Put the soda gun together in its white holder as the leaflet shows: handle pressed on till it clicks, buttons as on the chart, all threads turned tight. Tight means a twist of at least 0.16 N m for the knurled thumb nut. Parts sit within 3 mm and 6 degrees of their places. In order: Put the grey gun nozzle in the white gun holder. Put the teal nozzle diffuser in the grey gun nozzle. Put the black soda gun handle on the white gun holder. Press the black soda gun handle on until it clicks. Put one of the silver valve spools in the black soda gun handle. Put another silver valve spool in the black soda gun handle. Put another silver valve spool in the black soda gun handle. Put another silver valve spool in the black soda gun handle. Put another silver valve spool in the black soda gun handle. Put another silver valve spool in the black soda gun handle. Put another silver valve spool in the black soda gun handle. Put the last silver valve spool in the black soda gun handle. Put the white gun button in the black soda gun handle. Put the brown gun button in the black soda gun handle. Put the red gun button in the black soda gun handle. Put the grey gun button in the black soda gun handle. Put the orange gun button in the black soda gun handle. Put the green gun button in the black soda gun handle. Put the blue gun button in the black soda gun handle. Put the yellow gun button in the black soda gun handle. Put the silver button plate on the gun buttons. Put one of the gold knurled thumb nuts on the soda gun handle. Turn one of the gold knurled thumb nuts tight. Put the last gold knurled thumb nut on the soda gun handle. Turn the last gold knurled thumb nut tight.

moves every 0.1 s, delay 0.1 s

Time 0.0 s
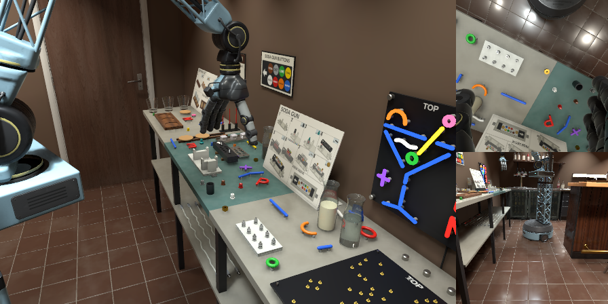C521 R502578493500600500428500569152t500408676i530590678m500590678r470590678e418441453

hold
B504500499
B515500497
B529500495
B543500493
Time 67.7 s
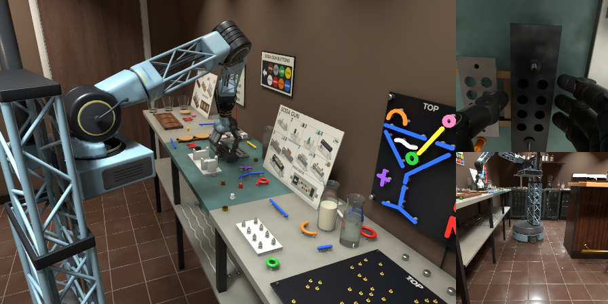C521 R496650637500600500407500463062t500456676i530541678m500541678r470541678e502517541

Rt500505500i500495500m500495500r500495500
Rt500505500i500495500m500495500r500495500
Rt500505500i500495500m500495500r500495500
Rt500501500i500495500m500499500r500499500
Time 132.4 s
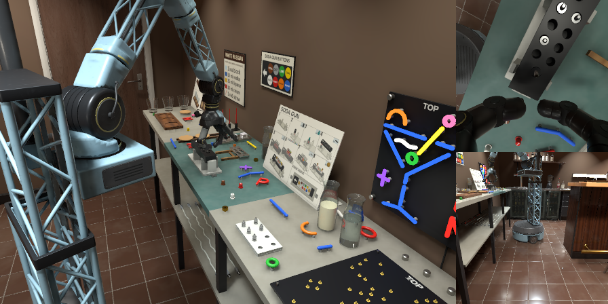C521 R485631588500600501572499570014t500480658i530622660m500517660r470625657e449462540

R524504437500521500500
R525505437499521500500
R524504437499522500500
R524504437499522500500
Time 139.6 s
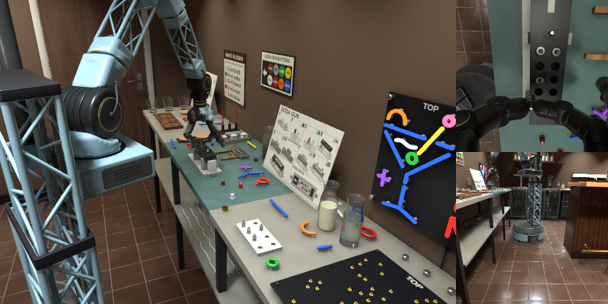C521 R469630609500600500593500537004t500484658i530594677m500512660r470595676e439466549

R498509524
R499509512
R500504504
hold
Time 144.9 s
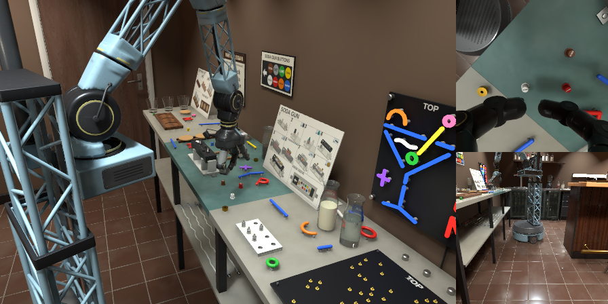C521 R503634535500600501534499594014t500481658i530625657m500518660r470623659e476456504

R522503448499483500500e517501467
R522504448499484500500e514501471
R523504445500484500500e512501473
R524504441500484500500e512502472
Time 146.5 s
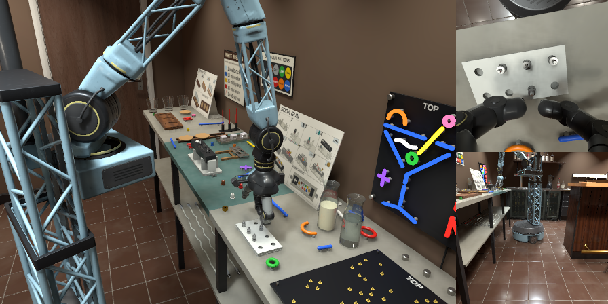C521 R527646478500600500482500598014t500481658i530625657m500518660r470623659e496465471

R499516501
R499522501
R500521500
R500513500
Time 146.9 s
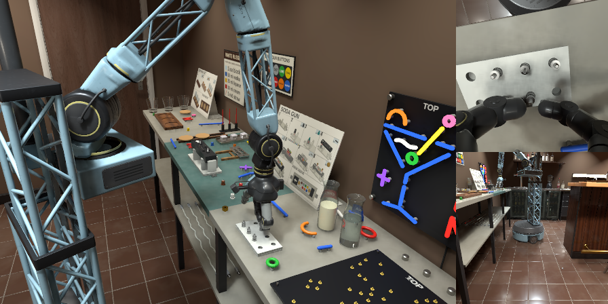C521 R527653479499600500482500598014t500481658i530625657m500518660r470623659e501471472

R499506500
hold
hold
Rt500501500m500499500r500502498
Rt500504500m500496500
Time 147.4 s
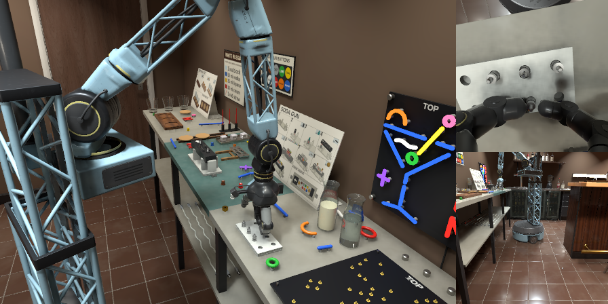C521 R527654479500600500482500598014t500481658i530625657m500518660r470623659e503472473

Rt500505500m500495500
Rt500505500m500495500
Rt500501500m500495500
Rt500500499i500499501m500497498r500502498
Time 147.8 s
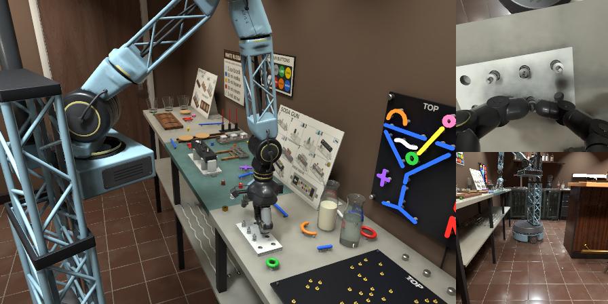C521 R527654479500600500482500598006t500484659i530625657m500514661r470622660e503472473

Rt500501498i500495504m500495497r500499501
Ri500493506r500496503
Rt500504498i500492506m500496498r500495504
Ri500492506r500495504
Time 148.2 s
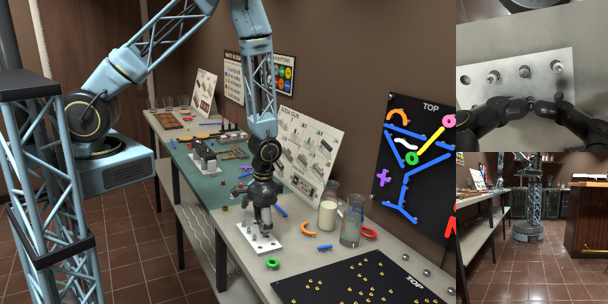C521 R527654479500600500482500598005t500484657i530618662m500512659r470618663e502472473

Ri500492506r500493505
Ri500492505m500495498r500493505
R500498500i500492505r500493505
R500493500i500492505r500492505
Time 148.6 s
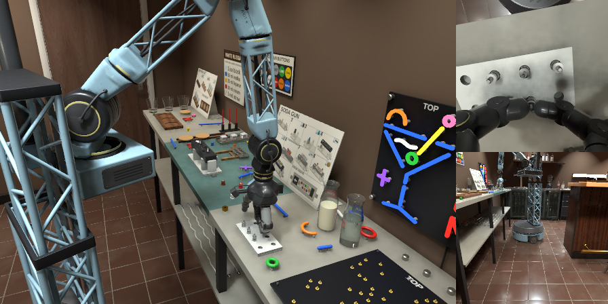C521 R527654479500600500482500598004t500484658i530609668m500512660r470610668e502472473

R500488500t500504498i500493504
R500485500i500493504
R500489500i500492504r500496502
R500495500r500495502
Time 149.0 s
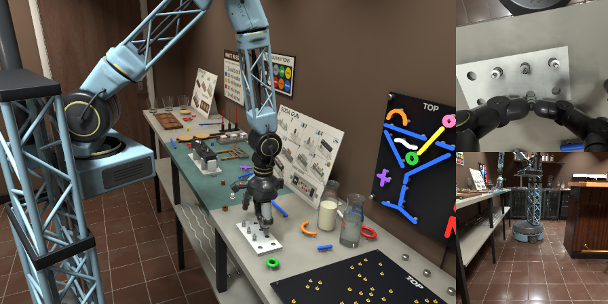C521 R527649479500600500482500598004t500485658i530600673m500512660r470604672e499468472

Ri500494503r500495502
Rr500495502
Rr500495502
R501496507
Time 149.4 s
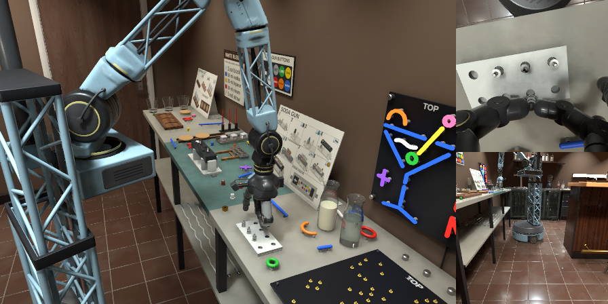C521 R527649479500600500482500598004t500485658i530595676m500512660r470597675e499468472

R503490518500501500500
R504487533500503500500
R505489547500505500500
R508491557500507500500
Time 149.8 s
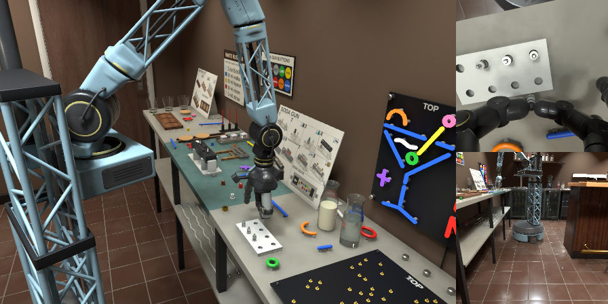C521 R528645491500600500486500599004t500485658i530594676m500512660r470595676e495465480

R508492564500509500500
R505492568500510500500
R499493569500510500500
R493492568500510500500
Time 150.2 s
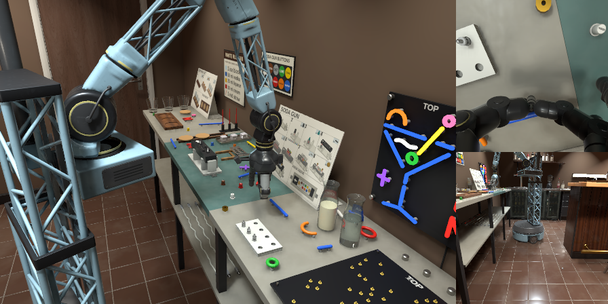C521 R530642518500600500500500600004t500485658i530594676m500512660r470595676e490466499

R486492567501511500500e476499547
R480491566501511500500e472499546
R477492565500511500500e471499543
R476492564500512500500e470500541
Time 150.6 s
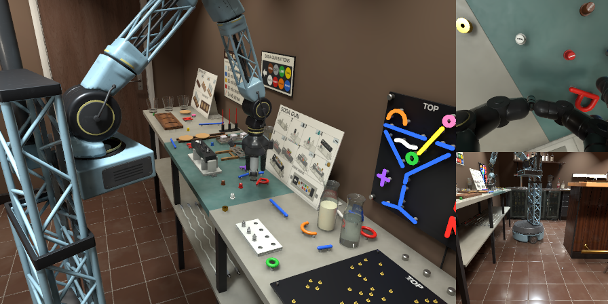C521 R523638545500600500516500599004t500485658i530594676m500512660r470595676e479465518

R476492563500512500500
R475491564501512500500
R475491564501511500500
R474492563500511500500
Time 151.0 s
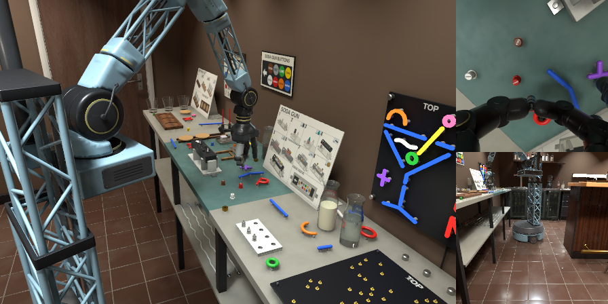C521 R513635571500600501533499594004t500485658i530594676m500512660r470595676e466466534

R470492561500511500500
R464492558500511500500
R459492554501511500500
R455492550501510500500
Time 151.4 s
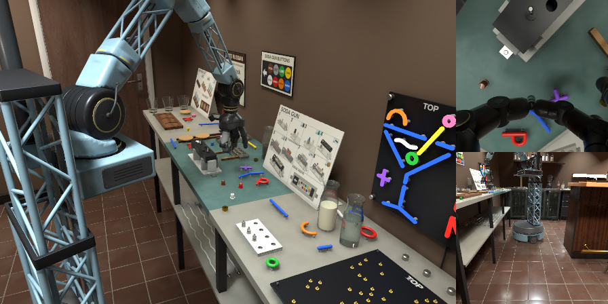C521 R498632595500600500548500588004t500485658i530594676m500512660r470595676e451469546

R451493547500509500500
R453495541500508500500e461504520
R458498535500506500500e466506517
R468503527501504500500
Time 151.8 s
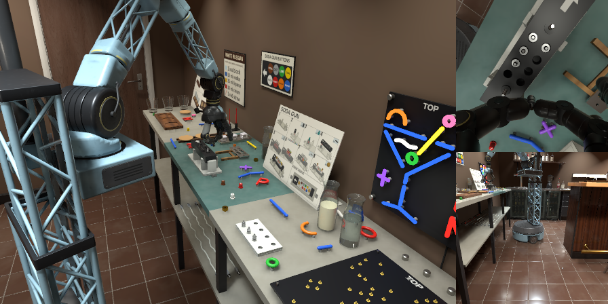C521 R479630613500600500558500582004t500485658i530594676m500512660r470595676e436470554

R478509519
R488509510500501501500
R496505504
hold
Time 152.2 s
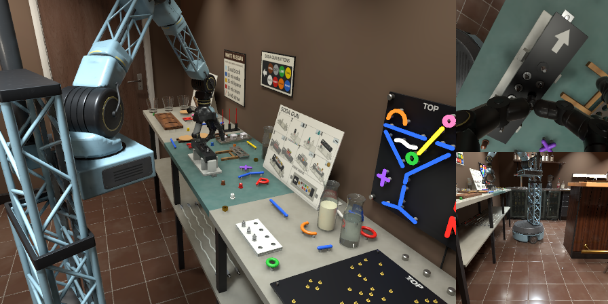C521 R473632618500600500560500580004t500485658i530594676m500512660r470595676e432473558

hold
hold
R500500500
hold
R500502500
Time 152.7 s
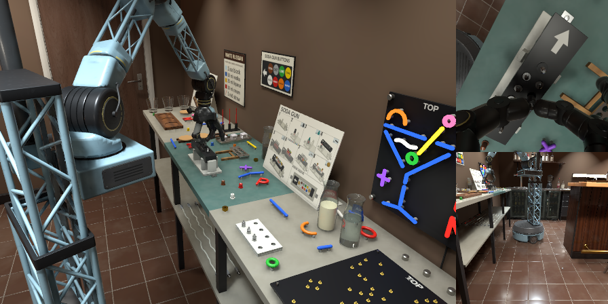C521 R473632618500600500560500580004t500485658i530594676m500512660r470595676e433473558

R501505500
R501506500
R501505500
R500504500
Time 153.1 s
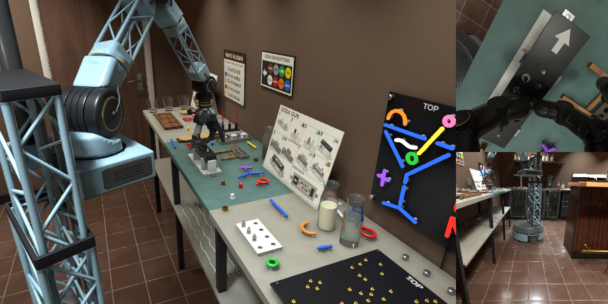C521 R474635618500600500560500580004t500485658i530594676m500512660r470595676e433475559

R500504500
R500505500
R500505499
hold
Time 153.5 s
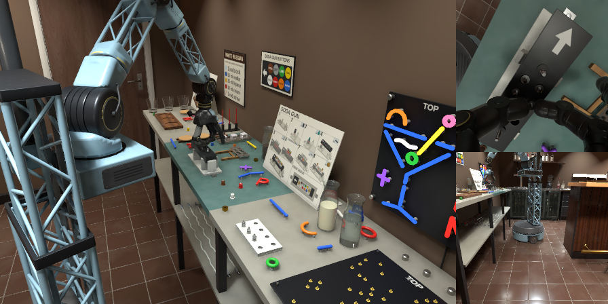C521 R474637618500600500560500580004t500485658i530594676m500512660r470595676e434476560

hold
R500500500
hold
Rt500503499m500495498
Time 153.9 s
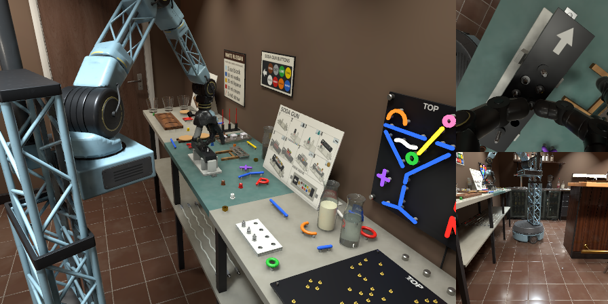C521 R474637618500600500560500580004t500485658i530594676m500512660r470595676e434476560

Rt500501499m500498499
Rt500499500m500501500
hold
Rt500499500m500502500
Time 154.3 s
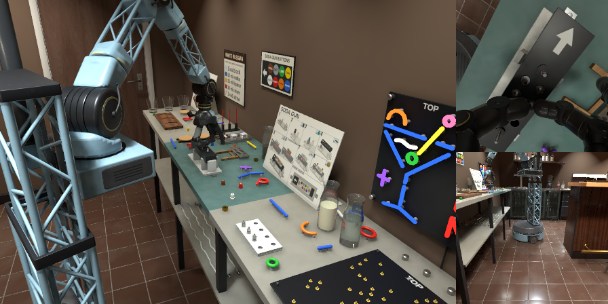C521 R474637618500600500560500580005t500484658i530594676m500513660r470595676e434476560

Rt500496500i500511494m500504500r500511494
Ri500517491m500504500r500520489
Ri500517491r500520488
Rt500499500i500515490r500517488
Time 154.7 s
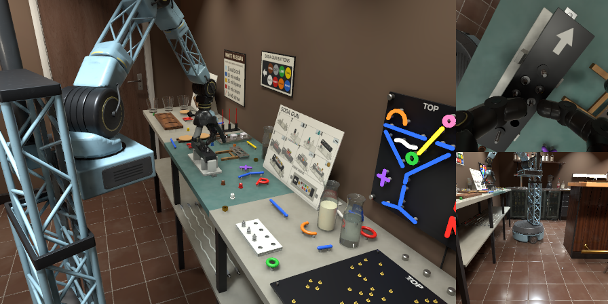C521 R474637618500600500560500580013t500481658i530611668m500517660r470614665e434476560

Ri500514490r500511491
Ri500511491r500508494
Ri500507494
Ri500502498r500502498
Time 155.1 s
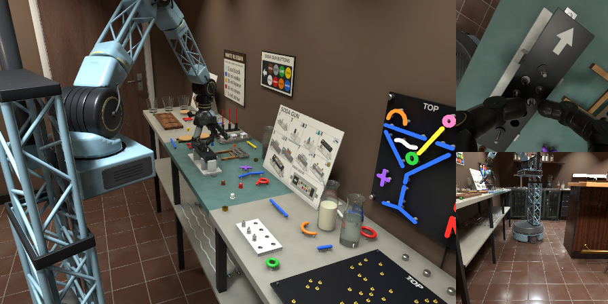C521 R474637618500600500560500580013t500481658i530621660m500517660r470624657e434476560

Ri500505496
Rr500501499
R500499499i500503497r500503497
R501490496r500503497
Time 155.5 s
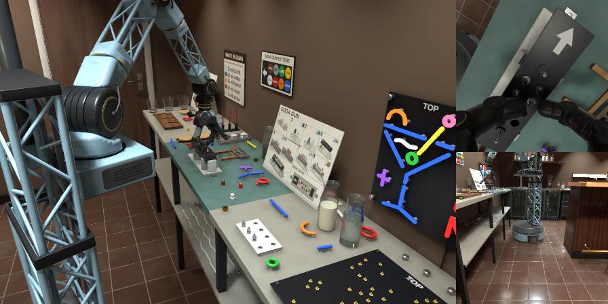C521 R473637618500600500560500580013t500481658i530625657m500517660r470622660e434476560

R503479490r500504496
R506477479500501500500
R510483466r500505496
R514493454501500501500r500505496
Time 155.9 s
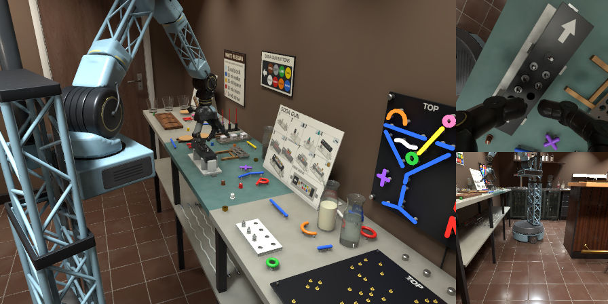C521 R476629610500600501560500580013t500481658i530624657m500517660r470622660e434468553

R517499445501500501500
R519503439501501502500r500501499
R518504438
R519505437501501502500
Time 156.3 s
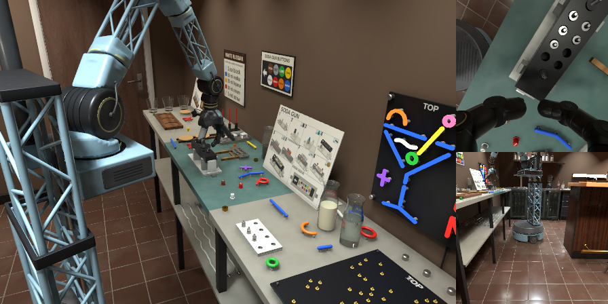C521 R483630586498600503561499579013t500481658i530624657m500517660r470624658e445461541

R518505437
R518504439501501502500e527491470
R517504442e525493472
R517504444501501502500e525495472
